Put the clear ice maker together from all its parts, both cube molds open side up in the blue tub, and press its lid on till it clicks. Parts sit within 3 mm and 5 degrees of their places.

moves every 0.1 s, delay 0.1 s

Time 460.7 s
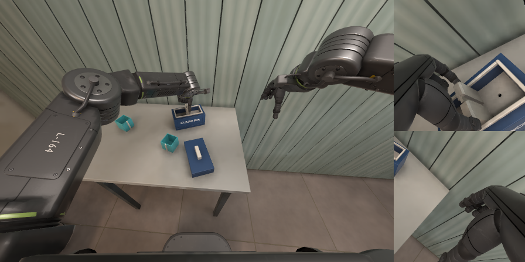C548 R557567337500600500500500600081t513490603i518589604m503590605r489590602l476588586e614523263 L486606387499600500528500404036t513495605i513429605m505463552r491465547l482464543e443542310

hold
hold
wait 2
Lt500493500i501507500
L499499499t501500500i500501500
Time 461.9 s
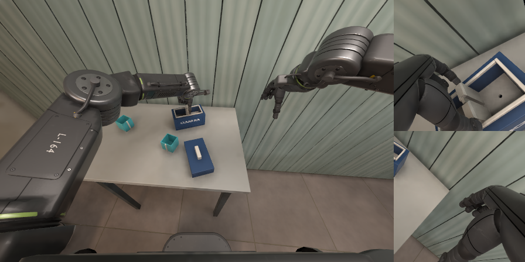C548 R557567337500600500500500600081t513490603i518589604m503590605r489590602l476588586e614523263 L486606387499600500528500404041t513498605i513426605m505463552r491464547l482464543e442542310

L461477494500510500500i500488498m500501506r500502506l500501503
L443484492500515499500m500500505
L427493491500519499500m500500504l501502503
L419499489499521499500r500500502l501502503e425501475
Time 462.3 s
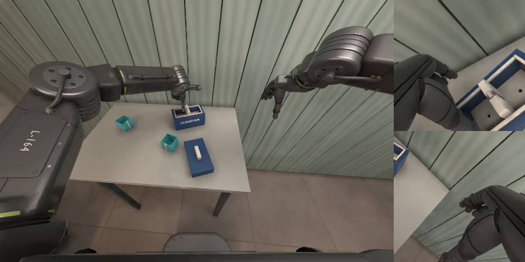C548 R557567337500600500500500600081t513490603i518589604m503590605r489590602l476588586e614523263 L476599386499600500520501402058t513510604i513414605m505464559r491466552l481466546e430538308

L416505488499522500500r500500502l501501503e429506471
L416509488500523500500e435511468
L416513488500523500500m500500501e442516467
L416515488500523499500l500500501
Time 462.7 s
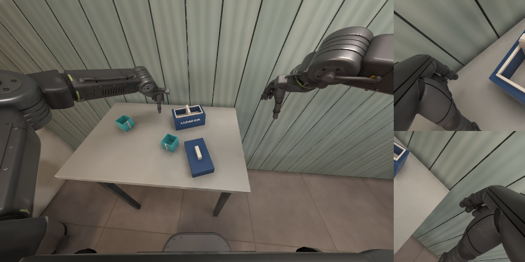C548 R557567337500600500500500600081t513490603i518589604m503590605r489590602l476588586e615524263 L451600383499600500496500400058t513510603i513415605m505464562r491466555l482467549e407539299

L416515489500522499500
L417515489500522500500
L420515490500521500500
L426515490500520500500
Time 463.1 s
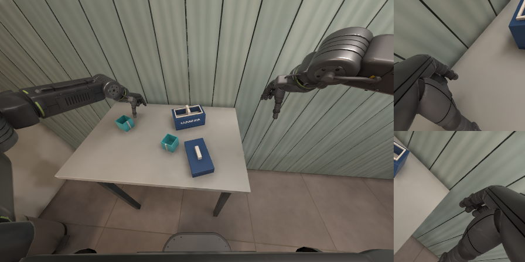C548 R557567337500600500500500600081t513490603i518589604m503590605r489590602l476588586e615524263 L424605380500600500471500404058t513510603i513415605m505464562r491466555l482467550e391546289

L442513491501516500500
L460510493501512500500
L478506496
hold
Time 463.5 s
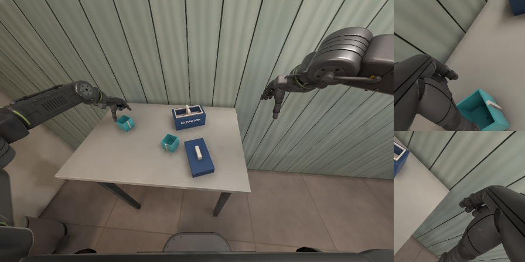C548 R557567337500600500500500600081t513490603i518589604m503590605r489590602l476588586e615524263 L405610377501600500455500411058t513510603i513415605m505464562r491466555l482467550e387554284

hold
hold
hold
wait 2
L502499499
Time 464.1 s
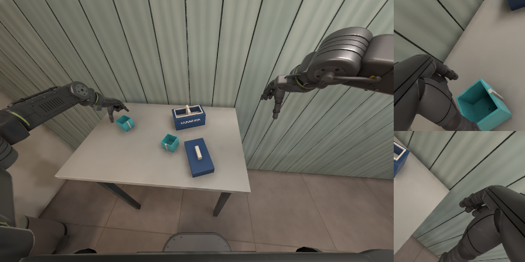C548 R557567337500600500500500600081t513490603i518589604m503590605r489590602l476588586e615524263 L401611377500600500451500413058t513510603i513415605m505464562r491466555l482467550e387555284

hold
L502498499
hold
hold
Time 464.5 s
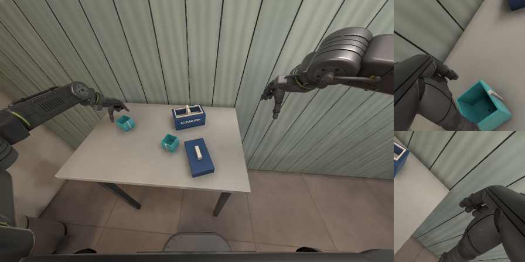C548 R557567337500600500500500600081t513490603i518589604m503590605r489590602l476588586e615524263 L401611377500600500451500413058t513510603i513415605m505464562r491466555l482467550e387555284

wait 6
Li502496499m499499510
Li505496499m499489528
Li506497499m499463540
Li505498500m501451532
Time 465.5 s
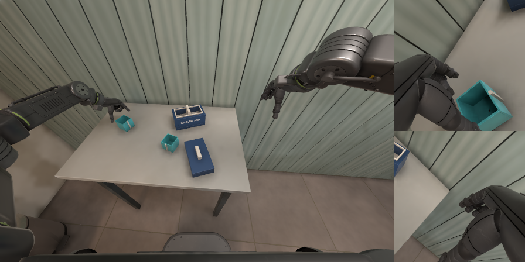C548 R557567337500600500500500600081t513490603i518589604m503590605r489590602l476588586e615524263 L402611377500600500451500413061t513510603i516412605m504460582r491466555l482467550e387555284

Lm501462516
Lm501477502
hold
hold
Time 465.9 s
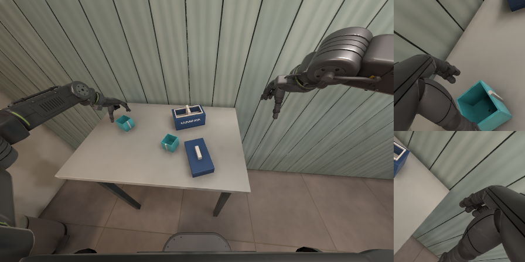C548 R557567337500600500500500600081t513490603i518589604m503590605r489590602l476588586e615524263 L402611377500600500451500413080t513510603i520411604m505414606r491466555l482467550e387555284

hold
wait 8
L500507498t500492501i500507501m500503499
L500514498t500486501i500512501m500509499e503502505
L500521499t499485501i500514501m500511500e505507506
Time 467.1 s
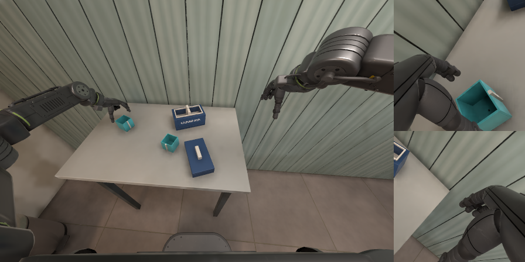C548 R557567337500600500500500600081t513490603i518589604m503590605r489590602l476588586e615524263 L401612377500600500451500413079t513506604i520415605m505413605r491466555l482467550e387555284

L500523499t499488500i500512500m500513500
L501518499t500494500i500511500m500513500
Lt500494500i500504500m500511500
Lt500493500i500501500m500499500
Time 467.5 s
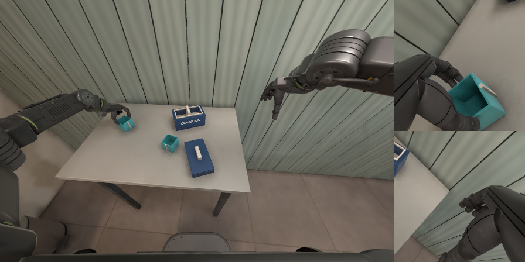C548 R557568337500600500500500600081t513490603i518589604m503590605r489590602l476588586e615524263 L402619377500600500451500413054t512495604i520428605m505428605r491466555l482467550e388558285

L500502498t501485499i500503500m500499500r500500498l500499499
Lt502478498i499507500m500504500l501500498
Li499509500m500507499r500500497
Lt502480498i499511500m500509499l501500498
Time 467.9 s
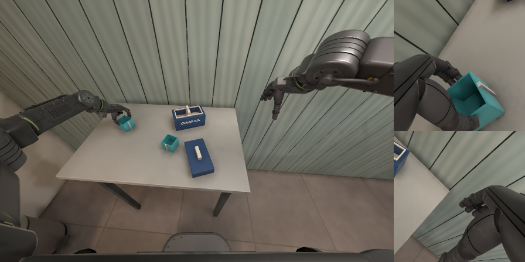C547 R557568337500600500500500600081t513490603i518589604m503590605r489590602l476588586e615524264 L402619377500600500451500413053t512492604i520426605m505426605r491466554l482467548e388559286

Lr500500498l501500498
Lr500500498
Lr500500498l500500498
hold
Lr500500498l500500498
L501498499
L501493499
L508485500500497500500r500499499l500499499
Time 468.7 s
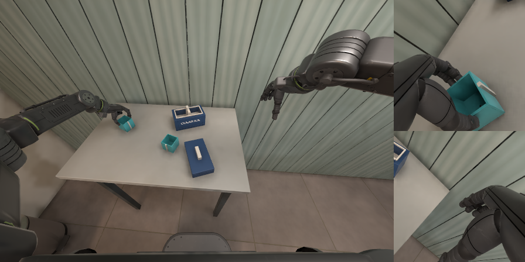C547 R557568337500600500500500600081t513490603i518589604m503590605r489590602l476588586e615524264 L402619377500600500451500413052t512492605i520427605m505427605r492467549l482467544e388559286

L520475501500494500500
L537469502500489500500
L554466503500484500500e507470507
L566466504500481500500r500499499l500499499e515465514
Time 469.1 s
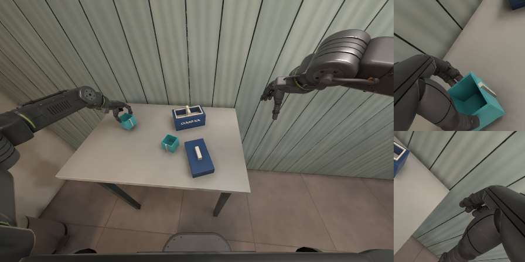C548 R557568337500600500500500600081t513490603i518589604m503590605r489590602l476588586e615524263 L407614377500600500456500410052t513492605i520427606m505426605r492466548l482466544e387555285

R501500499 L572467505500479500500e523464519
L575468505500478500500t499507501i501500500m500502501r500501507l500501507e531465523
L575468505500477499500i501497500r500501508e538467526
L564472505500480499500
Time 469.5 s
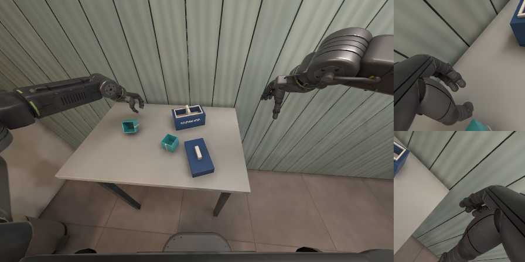C548 R557567337500600500500500600081t513490603i518589604m503590605r489590602l476588586e615524263 L428603379500600499477499403027t514475603i519437605m505434605r492466549l482466544e393543290

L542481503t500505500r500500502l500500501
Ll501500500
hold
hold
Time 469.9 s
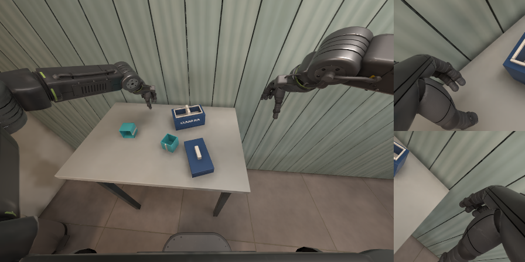C548 R557567337500600500500500600081t513490603i518589604m503590605r489590602l476588586e614523263 L444595381500600499494499400041t513487605i520434605m505434606r492467555l482467550e402536295

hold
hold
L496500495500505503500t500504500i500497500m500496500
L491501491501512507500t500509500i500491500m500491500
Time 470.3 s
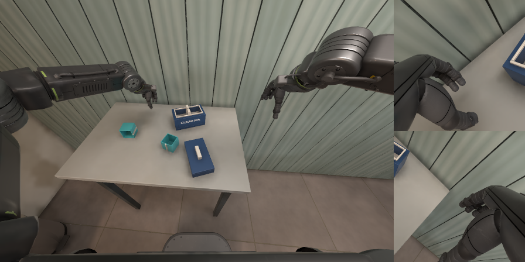C548 R557567337500600500500500600081t513490603i518589604m503590605r489590602l476588586e615524263 L445595381501600499494499400041t513488605i520434605m505434606r492467555l483467550e402536295

L482503482503524514500t500514500i500486500m500486500
L474505474506535519500t500517500i500483500m500483500
L468507468510544523500t500515498m500485499e464504469
L464508464513548525500i500492498e459505460
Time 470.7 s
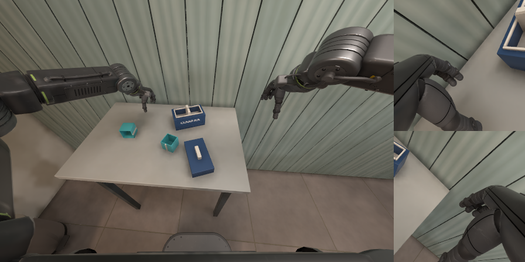C548 R557567337500600500500500600081t513490603i518589604m503590605r489590602l476588586e615524263 L440596377488599504473500404069t513501605i520419606m505420606r492467555l483467550e397536291

L462509462517550524500t500504499e455514452
L462510461519551522500m500499500e454525446
L462510462521549518500
L463509464522546514500
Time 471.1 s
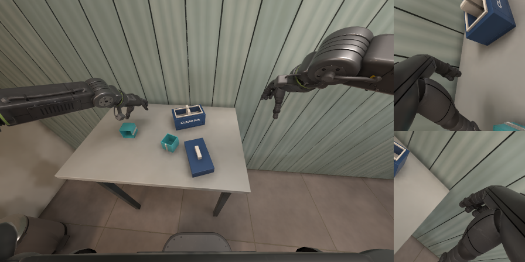C548 R557567337500600500500500600081t513490603i518589604m503590605r489590602l476588586e615524263 L428599366472591532426501432080t513510603i520414605m505411605r492467555l483467550e383540277

L464510467523543510500e471534444
Re499500501 L466511470522540507500e479536449
L468514475521535504500e487531459
L474518481517526502500e493523473
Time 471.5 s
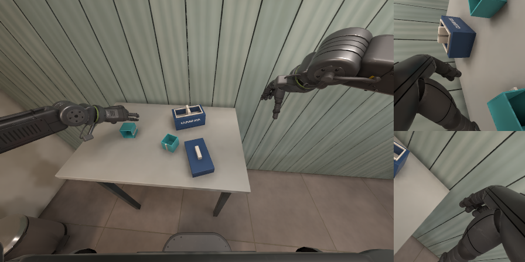C547 R557567337500600500500500600081t513490603i518589604m503590605r489590602l476588586e615524263 L417602357485576563403500476080t513511603i520414605m505411605r492467555l483467550e372551259

L483520488512517500500
L491519494507509500500
L496515497
L499510498
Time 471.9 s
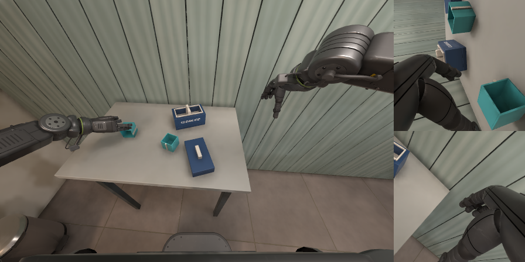C547 R557566337500600500500500600081t513490603i518589604m503590605r489590602l476588586e615523263 L411607352500565576400500500080t513511603i520414605m505411605r492467555l483467550e370556252

hold
hold
hold
hold
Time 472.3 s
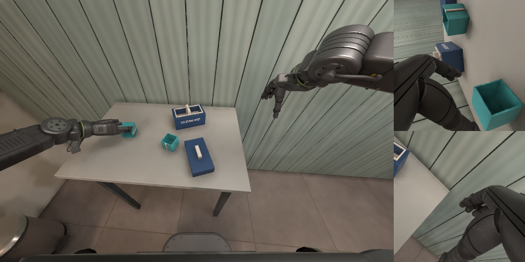C548 R557566337500600500500500600081t513490603i518589604m503590605r489590602l476588586e615523263 L411610352501564577400500501080t513511603i520414605m505411605r492467555l483467550e370557252

L501505505t500496501i500502500m500505500
L501512511t500490501i500508500m500511500
L501521519t500489501i500509499m500512500
L501526523500499500500t500487500i500506499m500512500e510515527
L501523519t500488500i500507499m500512500e509517521
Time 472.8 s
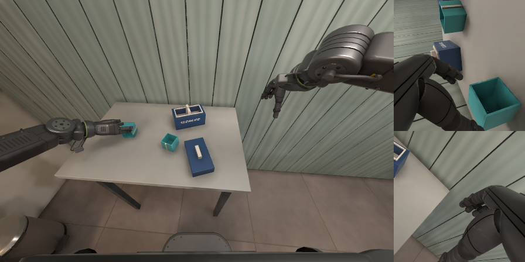C547 R557566337500600500500500600081t513490603i518589604m503590605r489590602l476588586e615523264 L411612354501564577400500502072t513504605i520421607m505418605r492467555l483467550e371558256

L501516512t500495500i500501500m500504500e507515515
L500508505t500494500i500506500m500503500
Lt501486500i500507500m500506500r500500498l500500498
Lt502479498i499512499m500510498
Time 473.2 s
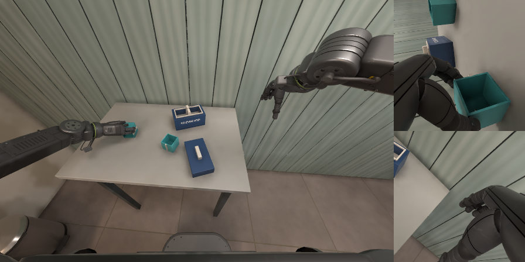C548 R557567337500600500500500600081t513490603i518589604m503590605r489590602l476588586e615524263 L411620360501564577400500501055t512495604i520427605m505427605r492467555l483467550e374564261

Lr500500497l500500498
Lt502479497i499511499m500511498l500500498
Lm500510499r500500498
Lt503479498r500500498l500500498
hold
Lr500500498l500499498
hold
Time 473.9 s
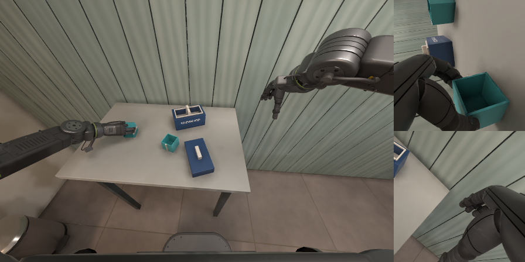C547 R557567337500600500500500600081t513490603i518589604m503590605r489590602l476588586e615524264 L411620361501564577400500501052t512493605i520429605m505428605r492467550l482466545e374564261

L500497500r500500498l500499498
L500491500
L501483500497498500500
L502476500492495500500r499499499l500499499
L505475501482489499500
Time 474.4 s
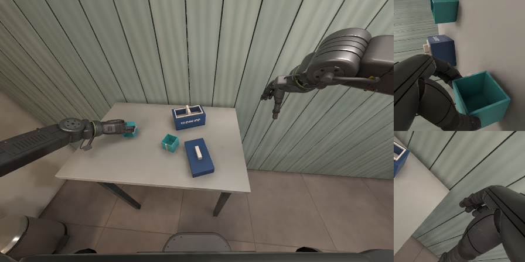C548 R557567337500600500500500600081t513490603i518589604m503590605r489590602l476588586e615524263 L411618361500565576400500500052t514494605i520428605m505429605r492467549l482466544e374563261

L507481503471481497500
L508489505461475494500
Re499500501 L507495507455470490500t500479497r500499499e520478541
L507499507453468486500
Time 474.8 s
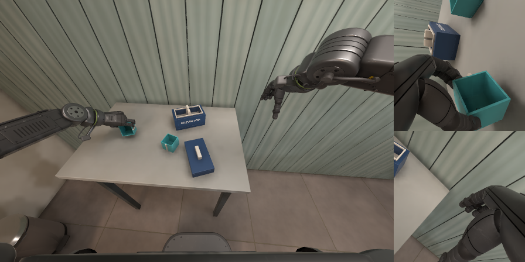C547 R557567337500600500500500600081t513490603i518589604m503590605r489590602l476588586e615524264 L413613361491586550402501480052t514494605i520428605m505429605r491466548l482465543e375557266

L506500507453467482500
L506501507455467477500
L506502506457468473500
L505504506461468469500
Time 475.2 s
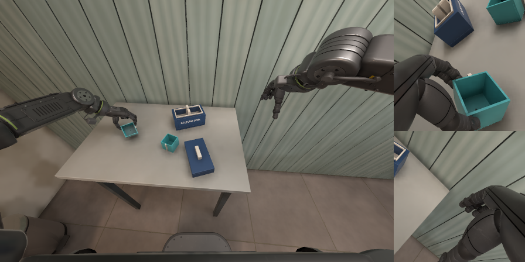C548 R557567337500600500500500600081t513490603i518589604m503590605r489590602l476588586e615523263 L415614362503600498416501446052t513493604i520428605m505429605r491465547l482465543e383553279

L504505505465469467500
L503505504471473469500e519534515
L502505501479479475500e513532510
L501504500487486483500e508525503
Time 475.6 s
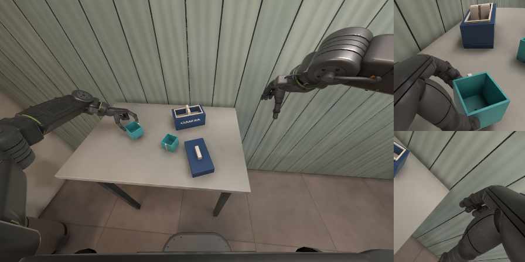C548 R557567337500600500500500600081t513490603i518589604m503590605r489590602l476588586e615523263 L417615363542585468439500421052t513493604i520428605m505429605r491465547l482465543e390560288

L500502498493492490500
hold
hold
L501499499
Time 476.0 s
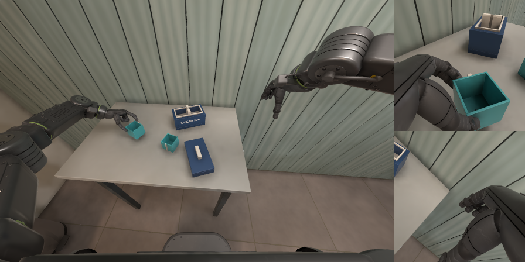C548 R557567337500600500500500600081t513490603i518589604m503590605r489590602l476588586e615523263 L418616363554576465446500416052t513493604i520428605m505429605r491465547l482465543e392566288

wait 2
L501502498501500501500
L501505498502500501500
L500508497503500501500
L500510497
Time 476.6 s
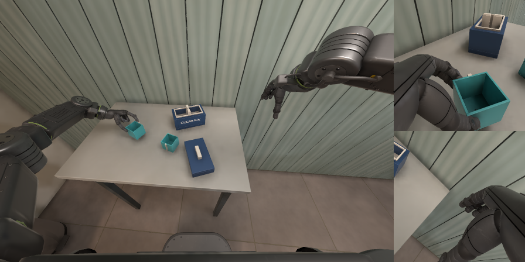C548 R557567337500600500500500600081t513490603i518589604m503590605r489590602l476588586e615523263 L418616363554577466447500415052t513493604i520428605m505429605r491465547l482465543e392566288

L500509498
L500507498
hold
hold
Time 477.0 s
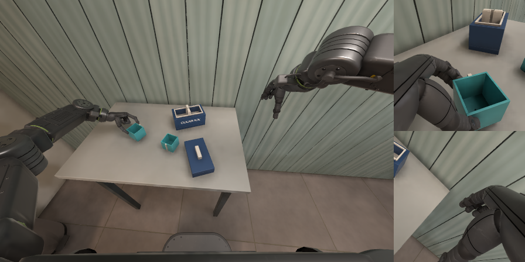C548 R557567337500600500500500600081t513490603i518589604m503590605r489590602l476588586e615523263 L418619362554578467447502415052t513493604i520428605m505429605r491465547l482465543e392568287

hold
hold
Lt500489499i500505500m500505499r500499500
Lt499500500i500501500m500501500r500500499
L500498499t500501500i500499500m500499500r500501500
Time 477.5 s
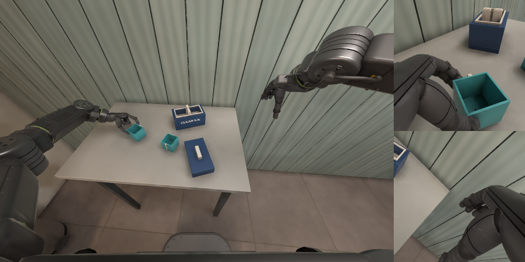C548 R557567337500600500500500600081t513490603i518589604m503590605r489590602l476588586e615523263 L418620362554578467447502415053t512494604i520428605m505428605r492465547l482465543e392568287

L499496500t500501500i500498500m500498500r500501500
L496492501t501501500i500497500m500497500
L493487504t501502500i500497500m500497500r500499500
L489481506501497501500t500507500i500492500m500492500r500500503l500501503
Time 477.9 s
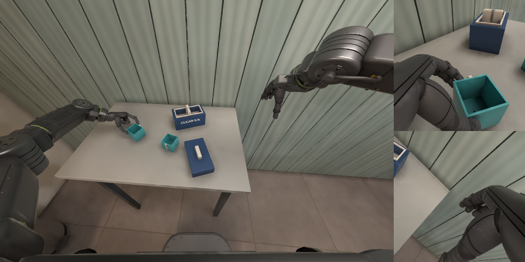C548 R557567337500600500500500600081t513490603i518589604m503590605r489590602l476588586e615523263 L417619363554578467447502416058t512496604i520426605m505426605r492466547l482465543e392568288

L487478506502492503500t500512500i500488500m500488500r500501503
L490480503503482508500t500513499m500487500r500501506l501502505
L497484498504472512500t500508499i500493499l500501503
L504489493504465515500i500497499r500500502l500500502
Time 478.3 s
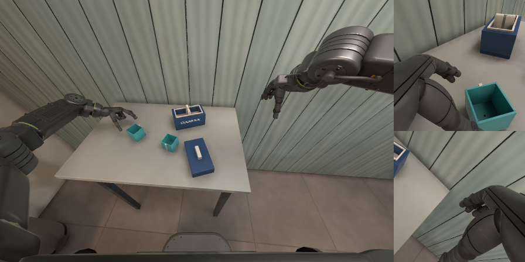C548 R557567337500600500500500600081t513490603i518589604m503590605r489590602l476588586e615523263 L413613365553581475456500410080t513509604i520413605m505413606r492467552l482467547e389564285

L509492490504463516500r500500502l500500501e469467459
Re499499502 L512494490504463515500l501501502e481464471
L514495490503464514500r500500502e491466484
L515495491501465514500l500500501e497480494
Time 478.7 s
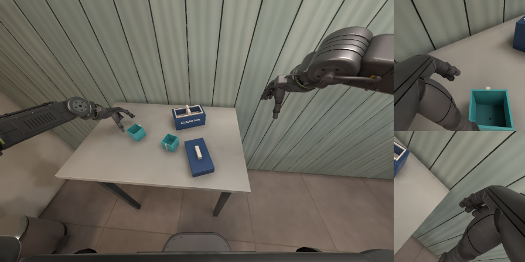C547 R557567337500600500500500600081t513490603i518589604m503590605r489590602l476588586e615523263 L415612364542591497496498400080t512511603i520411604m505411605r492467554l482467549e378555272

L514495492499464514500e502491503
L513495494496458517500e512494520
L513495495494452519500e523488535
L513494496491449519500e536482549
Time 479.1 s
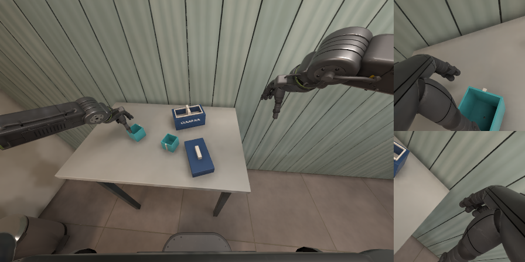C547 R557567337500600500500500600081t513490603i518589604m503590605r489590602l476588586e615523263 L419611361525597507537497407080t512511603i520411604m505411605r492467555l482467550e378549272

L514494496489450518500e547476555
L511495496489459515500e547477549
L508496496491469511500e542479538
L504497496494481507500e528485523
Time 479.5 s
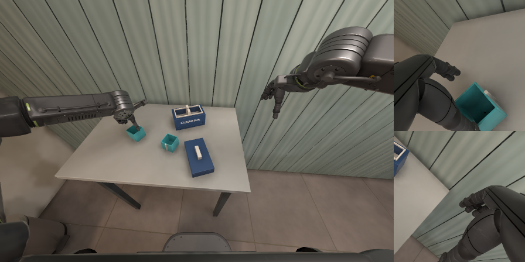C548 R557567337500600500500500600081t513490603i518589604m503590605r489590602l476588586e614523263 L422610360505600504578499437080t512511603i520411604m505411605r492467555l482467550e390543286

hold
L500499498
hold
hold
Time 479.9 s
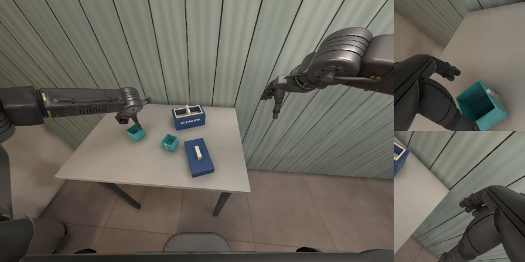C548 R557567337500600500500500600081t513490603i518589604m503590605r489590602l476588586e615523263 L423610359500600501585501447080t512511603i520411604m505411605r492467555l482467550e396539292

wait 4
L499500499
hold
hold
L499506499500501500500t500495501i500505501m500505500e503499502
L498512500t500489501i500511501m500511500e506497504
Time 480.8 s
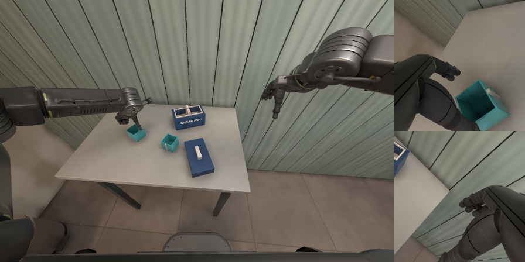C548 R557567337500600500500500600081t513490603i518589604m503590605r489590602l476588586e615523263 L423610359500600500585500447080t512511603i520411604m505411605r492467555l482467550e396539292

L497520500500502500500t500489501i500512501m500512500e506501505
L498524500t500487500i500508499m500512500e506506506
L498520499t500488500i500507499m500512500
L499513499t500490500i500509500m500510500
